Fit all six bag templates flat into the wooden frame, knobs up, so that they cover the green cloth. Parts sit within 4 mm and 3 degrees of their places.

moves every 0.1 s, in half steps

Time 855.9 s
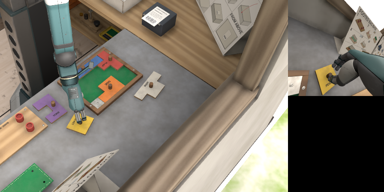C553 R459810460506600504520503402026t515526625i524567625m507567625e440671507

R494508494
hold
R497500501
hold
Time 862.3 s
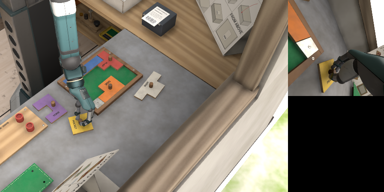C553 R459818460473591470575500433012t515533625i524560626m507560625e444682507

Rt500502500i500498500m500497500
Rt500503499i499498500m500499500
Rt500506498i499496499m500497499
hold
R500502500t500507499i500496499m500497499
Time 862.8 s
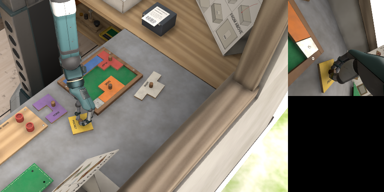C553 R459818460473591470575500433010t515534624i524559625m507559625e444682507

hold
Rt500506498
R500498500
R500484500
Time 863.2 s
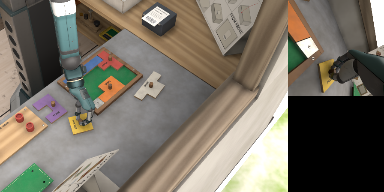C553 R459818460473591470575500433009t515535624i524559626m507559625e444682507

R504464505
R516446524500496500500
R531440546500492500500
R546450567501486498500
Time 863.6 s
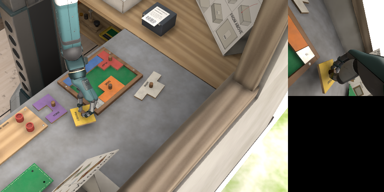C553 R463808465474592469577500436009t515535624i524558626m507559625e447671510

R557464585501482498500
R563478593501480498500
R565488597503478499500
R567494598503476499500
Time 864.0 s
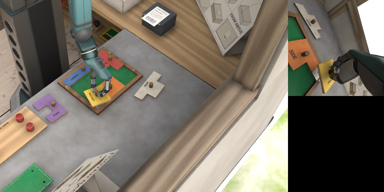C553 R476802485480592466586499448009t515535624i524558626m507559625e458664517

R566502600502476497500
R568508601502476497500
R568512601504474498500t501506499
R564520596503474499500
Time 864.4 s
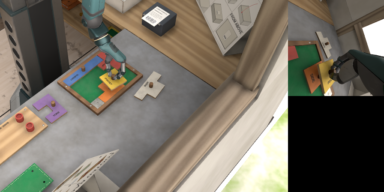C553 R490803506488593464594499465009t515535624i524558626m507559625e471665528

R558528586501476498500
R541532560501484498500
R523530532501492498500
R510520515
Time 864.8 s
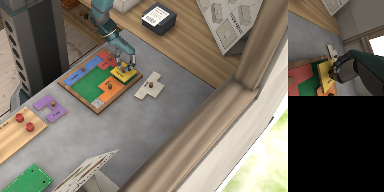C553 R499809519493593464597498477009t515535624i524559626m507559625e480672535

R505508508500498500500
R502502504
R502500501
hold
hold
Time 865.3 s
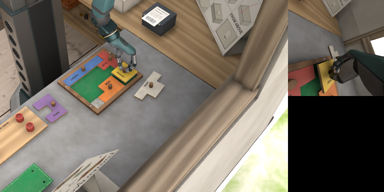C553 R499811520494593464598498478009t515535624i524559626m507559625e481673535

R500504500501502498500
R500508500
R501510498501502498500
R501510498501502498500
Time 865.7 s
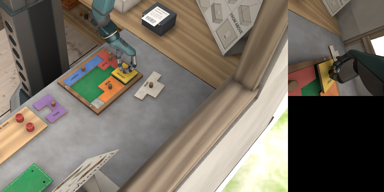C553 R499812520494593464597497477009t515535624i524559626m507559625e481675535

R499510502
R498508503
R499508502
R500510500
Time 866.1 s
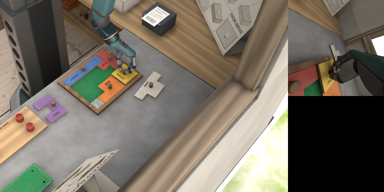C553 R499814520495593465597497477009t515535624i524559626m507559625e482677535

R500510500
R500510500t502506498i499496498m499496498
hold
R501500498
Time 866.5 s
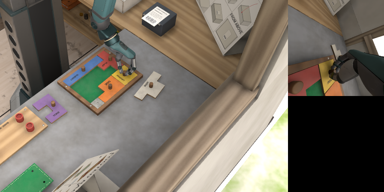C553 R499816520495593465597497477009t516535624i524558625m506559625e482679535

hold
R501500498
hold
hold
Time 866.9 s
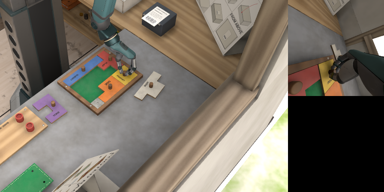C553 R499816520494593465597497477009t516534624i524558625m506559625e482679535

Rt501505499i499498500m500499500
Rt500502500i500499500
Rt500499500i500501500m500501500
Rt500497500i500503500m500503500
Rt500495500i500505500m500505500
Rt500493500i500507500m500507500
R500500500t500495500i500506500
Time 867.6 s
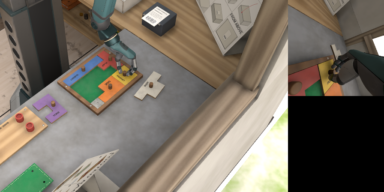C553 R500816520495593465597497477020t515529625i524563625m506564625e482679535

hold
hold
hold
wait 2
R500496500
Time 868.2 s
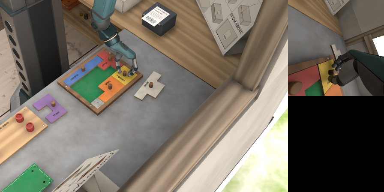C553 R500816520495593465597497477025t515526624i524567625m506567625e482679535

R507478497500498500500m500501500
R517460494495494501500
R545448483485480505500
R575450468479470508500
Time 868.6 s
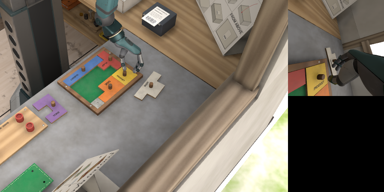C553 R507807516496590457599498487026t515526624i524567625m506568625e482671537

R595474459472466509500
R598504461470466508500
R576526471476474505500
R547534484485484502500
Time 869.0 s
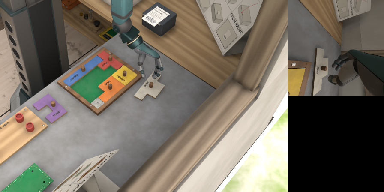C553 R525808508503581441600503509026t515526624i524567625m506568625e485674540

R522524494
R507510500498498499500
hold
hold
R500500500
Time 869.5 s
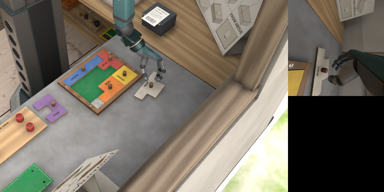C553 R527811508504580440599503511026t515526624i524567625m506568625e486678540

hold
R500502500
R500508500
R500516500
R500524500
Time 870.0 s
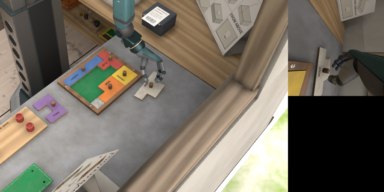C553 R527812508504580440599503511026t515526624i524567625m506568625e486680540

R500528500
R500524500
R499520502t500505500i500496500m500496500
R500512500
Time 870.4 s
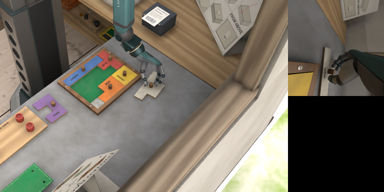C553 R527818508504580440599503511022t515528624i524565625m506566625e486685540

Rt500505500i500495500m500496500
Rt500505500i500495500m500496500
Rt500504500i500495500m500496500
Rt500501500i500499500m500498500
Rt500504498i499499499
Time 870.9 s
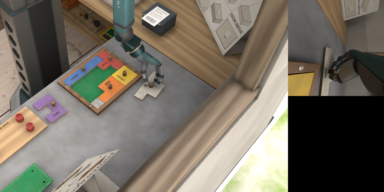C553 R527818508504580440599503511012t515533624i524560625m506561625e487686540

hold
Rt500504499i499497499m500499499
R500502500
Ri500497500
hold
R501500498
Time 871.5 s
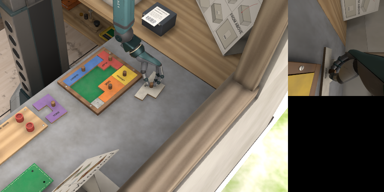C553 R527819508505580440599503511011t515534624i524560625m506561625e487686540

R507496497
R518492492498498499500
R536492487
R548494482503500499500
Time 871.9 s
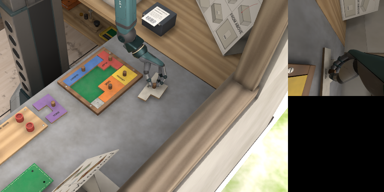C553 R532817506505579439599502512011t515534624i524559625m506561625e487686540

R540496484515508502500
R526494488527520502500
R515492490535532500500m500498500
R507494492541540497500
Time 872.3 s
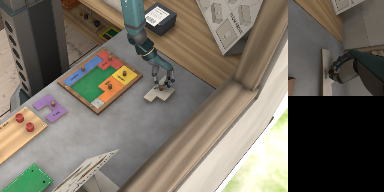C553 R538817504497589454600502498010t515534624i524559625m506561625e487684540

R504496493541546494500t500503499
R502496492538548490500
R500496493537550489500
R499498495533550487500
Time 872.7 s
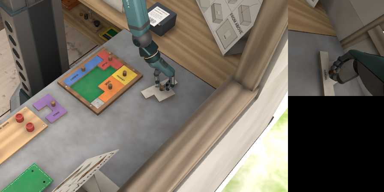C553 R538817503492599485593502463010t515535624i524558625m506561625e485683538

R499500495531550483500
R496500495528552480500t500502500
R494500494526552476500
R493500496524552475500
